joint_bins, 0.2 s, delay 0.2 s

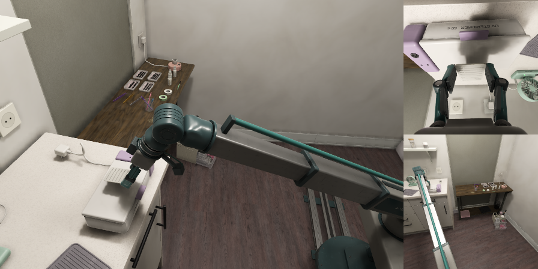R joints -19 114 287 291 -8 -87 -164, 1055 317 1034, 47 2 -88, -3 100 0, 51. Torso joints 329. Base. Camera 806 764 1598, 11 -76 -64, -98 -21 8

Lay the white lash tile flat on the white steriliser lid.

128 126 128 128 128 128 127 127 128 128 128 128
